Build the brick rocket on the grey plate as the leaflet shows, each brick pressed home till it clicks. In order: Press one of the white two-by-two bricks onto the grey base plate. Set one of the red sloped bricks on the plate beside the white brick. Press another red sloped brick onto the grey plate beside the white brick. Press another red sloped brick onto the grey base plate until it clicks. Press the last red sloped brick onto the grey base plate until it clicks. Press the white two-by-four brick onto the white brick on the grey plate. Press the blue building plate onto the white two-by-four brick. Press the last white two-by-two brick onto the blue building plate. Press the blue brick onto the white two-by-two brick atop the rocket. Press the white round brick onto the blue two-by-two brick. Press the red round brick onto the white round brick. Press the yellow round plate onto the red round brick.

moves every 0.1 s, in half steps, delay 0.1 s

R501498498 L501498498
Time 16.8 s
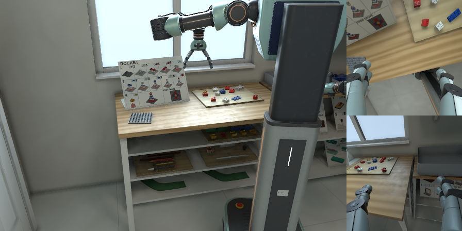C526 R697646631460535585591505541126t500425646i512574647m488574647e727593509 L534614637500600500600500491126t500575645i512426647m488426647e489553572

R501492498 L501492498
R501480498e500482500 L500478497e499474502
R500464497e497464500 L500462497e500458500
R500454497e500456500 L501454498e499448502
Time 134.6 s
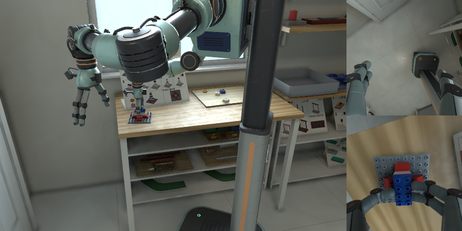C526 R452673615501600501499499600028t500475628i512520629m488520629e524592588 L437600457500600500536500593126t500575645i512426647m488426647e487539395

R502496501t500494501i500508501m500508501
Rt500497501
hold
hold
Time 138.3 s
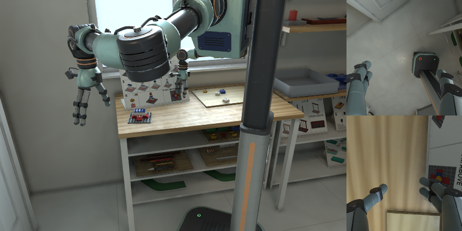C526 R514660655494600495462502593063t500457646i512537647m488537647e586584625 L437600457500600500536500593126t500575645i512426647m488426647e487539395

R601504537499484504500t500511498i500493499m500492499
R603504534499484504500t500502500i500501500m500501500
R603504532498484506500t500499500
R605506528498484506500
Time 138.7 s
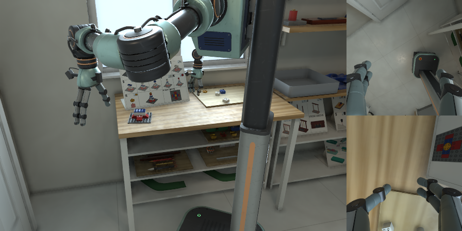C526 R536662663492599493451503587054t500464645i512535646m488535646e600565636 L437600457500600500536500593126t500575645i512426647m488426647e487539395

R604506524499484504500m500502500
R603506521499486504500
R602508518498486506500
R607510516498484506500
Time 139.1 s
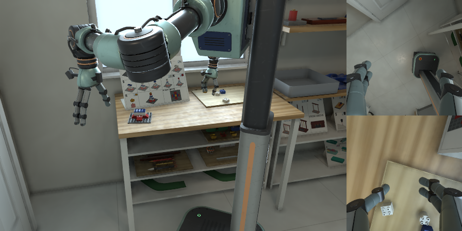C526 R556663668490599491442502582059t500462645i512537647m488538647e604544644 L437600457500600500536500593126t500575645i512426647m488426647e487539395

R604512513499484504500
R589516507499486504500
R570520500499488504500
R543512499
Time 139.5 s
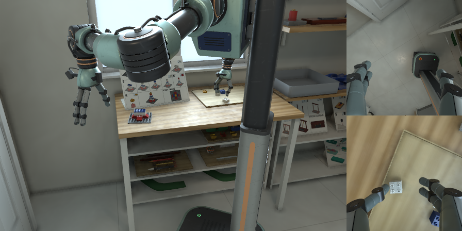C526 R579667671488599488433500574059t500461645i512537647m488538647e605540644 L437600457500600500536500593126t500575645i512426647m488426647e487539395

hold
R501498498
hold
hold
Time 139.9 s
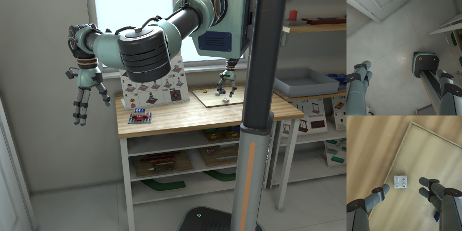C526 R582668671487598488431500572059t500461645i512537647m488538647e608542642 L437600457500600500536500593126t500575645i512426647m488426647e487539395

hold
R501500496
hold
R501498496
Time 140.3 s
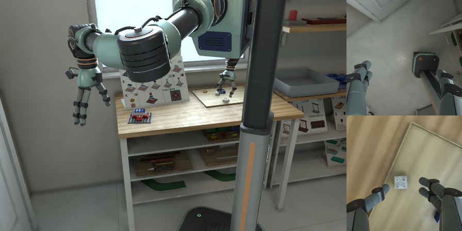C526 R582668671488598488431500572059t500461645i512537647m488538647e608542642 L437600457500600500536500593126t500575645i512426647m488426647e487539395

hold
hold
hold
R505518493t500505500i500495500m500495500
R507536488502502501500
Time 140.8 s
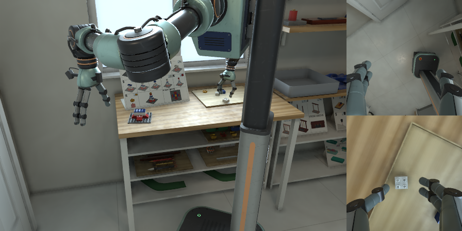C526 R582668670488598488431500572059t500461645i512537647m488538647e608542642 L437600457500600500536500593126t500575645i512426647m488426647e487539395

R504540489t500505500i500495500m500495500
R504534495t500505500i500495500m500495500
R501518498500500500500t500505500i500495500m500495500
Rt500505500i500495500m500495500
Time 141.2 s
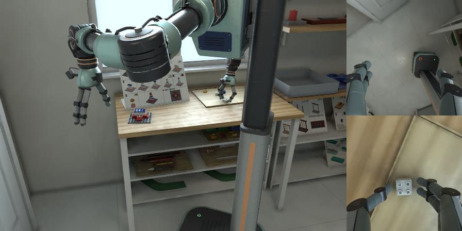C526 R583675669487598488432500573049t500466645i512533647m488533647e612554634 L438600457500600500536500593126t500575645i512426647m488426647e487539395

Rt500505500i500495500m500495500
Rt500505500i500495500m500495500
Rt500505500i500495500m500495500
Rt500505500i500495500m500495500
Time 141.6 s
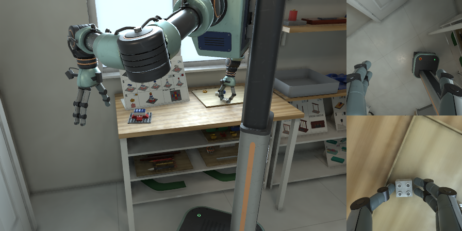C526 R583677669487598488432500573037t500473645i512527647m488527647e612555633 L437600457500600500536500593126t500575645i512426647m488426647e487539395

Rt500505500i500495500m500495500
Rt500501500i500498500m500495500
R498494499t500509497i500493498m500493498
R491476497t500522491i500483494m500484494
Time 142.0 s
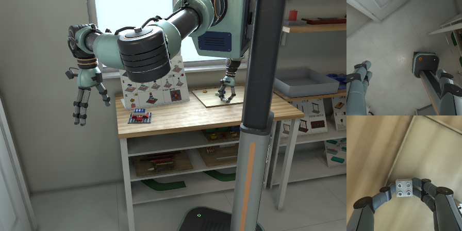C526 R583677669487599488432500573029t500476646i512523647m488522647e612555634 L437600457500600500536500593126t500575645i512426647m488426647e487539395

R476460491500502500500t500533482i500475489m500475489
R447458476500508500500t500533482i500474489m500475489
R421464465500514500500t500533483i500473489m500474489
R408472460500516500500
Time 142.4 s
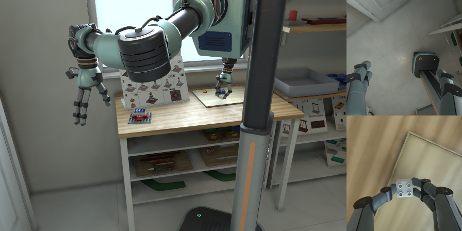C526 R574669665487599489435500576025t500479644i512521646m488521646e609544640 L438600457500600500536500593126t500575645i512426647m488426647e487539395

R406478459500516500500
R406482459500516500500
R406486459500518500500
R408488460500518500500
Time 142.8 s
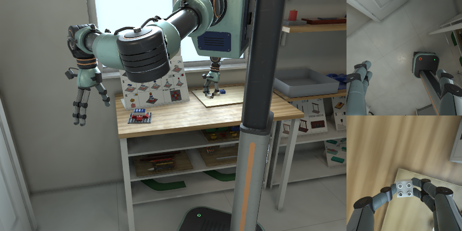C526 R554665656486599491444500583025t500479644i512521646m488521646e605542644 L437600457500600500536500593126t500575645i512426647m488426647e487539395

R404488460500516500500
R404488460500516500500
R404490460499516502500
R406492461502516501500
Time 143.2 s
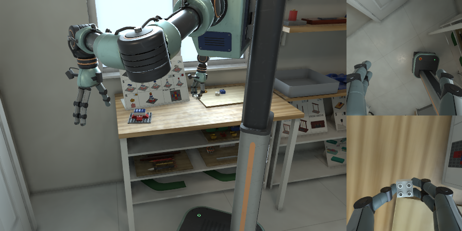C526 R533663648486599493455500589025t500479644i512521646m488521646e606560634 L437600457500600500536500593126t500575645i512426647m488426647e487539395

R405494458502516501500
R405494458500516500500
R408494460500514500500
R408494460500514500500
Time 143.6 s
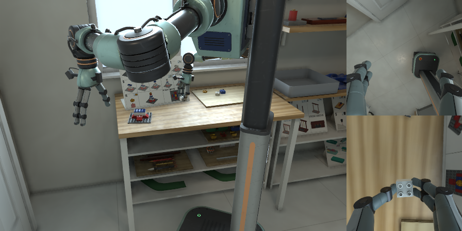C526 R514662640485599495465500594025t500479644i512521646m488521646e596583621 L437600457500600500536500593126t500575645i512426647m488426647e487539395

R406494459502516501500
R406496461501516503500
R408496462499516502500
R408496460500516500500
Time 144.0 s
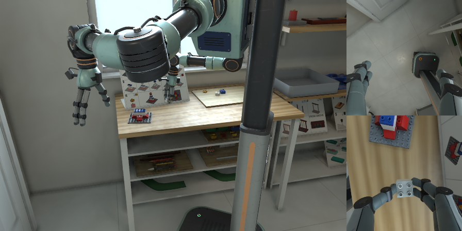C526 R493661631484599497476499597025t500479644i512521646m488521646e577597606 L437600457500600500536500593126t500575645i512426647m488426647e487539395

R408498460500516500500
R406498461501516503500
R406500461501516503500
R409500462500514500500
